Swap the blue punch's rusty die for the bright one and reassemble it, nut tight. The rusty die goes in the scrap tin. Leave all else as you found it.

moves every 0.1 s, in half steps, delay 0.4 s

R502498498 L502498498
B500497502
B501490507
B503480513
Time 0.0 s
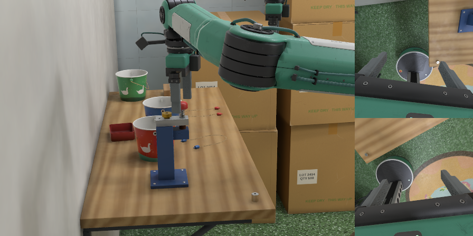C517 R573582691500600500522500597110e653540735 L499593579500600500522500598110e531546491

B505470520
B507461526
B508453531
B509446536
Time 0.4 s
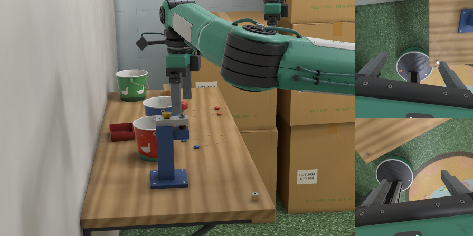C517 R571581691500600501521499598110e652540737 L499593578500600500521500598110e532546492

B510441540
B512436543
B512434544
B513432546
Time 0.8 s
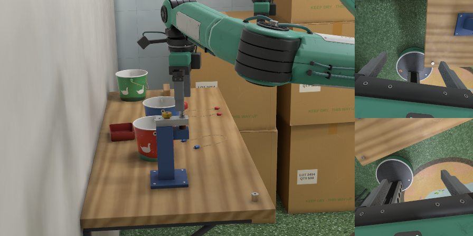C517 R561582704501600500512499599110e636539757 L500593585500600500511500599110e541547502

B513432546
B512433545
B511437543
B510441540
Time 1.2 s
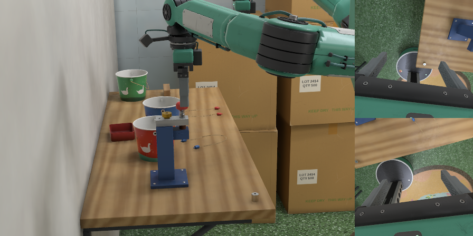C517 R545582719500600500498500600110e613539781 L500593593500600500498500600110e552547516

B509446536
B508454531
B507462526
B505471520
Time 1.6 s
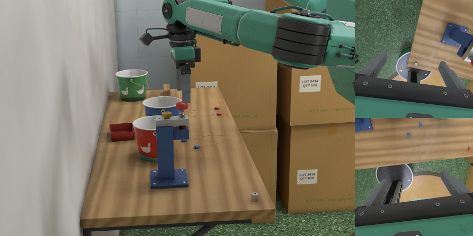C517 R530582730500600500487500599110e594539797 L500593600500600500487500599110e559547527

B503480513
B501490506
hold
hold
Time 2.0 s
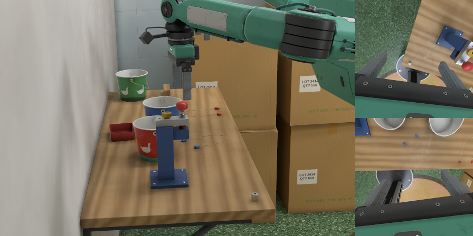C517 R518582738501600500478500598110e573539811 L499593605500600500478500598110e565547538

hold
hold
hold
hold
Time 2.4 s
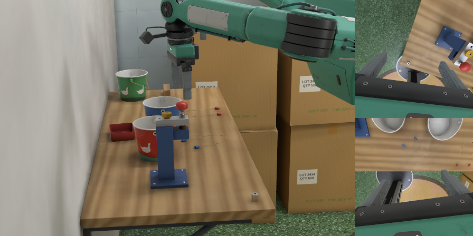C517 R516582738500600501477500597110e568539814 L499593605500600500476500597110e567546541

hold
hold
hold
hold
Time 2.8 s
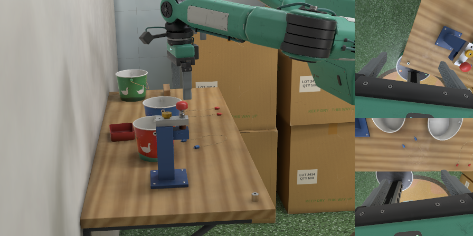C517 R515582739500600500477500597110e568540814 L499593606500600500476500597110e566546542

L504504516500502500460
L504510538500504500460
L503520566500508500460
L503526588500510500471
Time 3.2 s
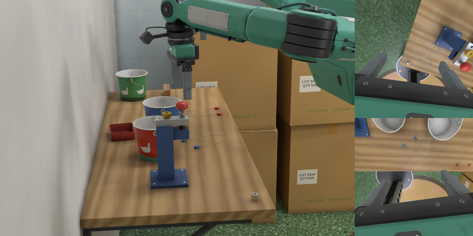C517 R516582739500600501477500597110e568540814 L499593606500600500476500597110e566546542

L504530600500510500500
L504530600500510500500
L504530600502510500500
L504530600502510500500e461510572
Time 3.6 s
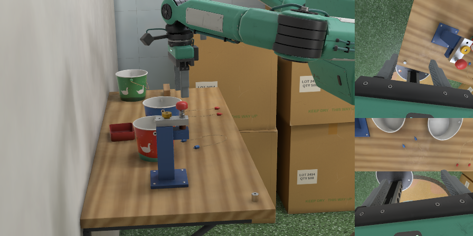C517 R516582739500600501477500597110e568540814 L499597616500600500481500598057e563547546

L504530600500510502500
L503526596500510502500
L503520574
L503514548502506500500
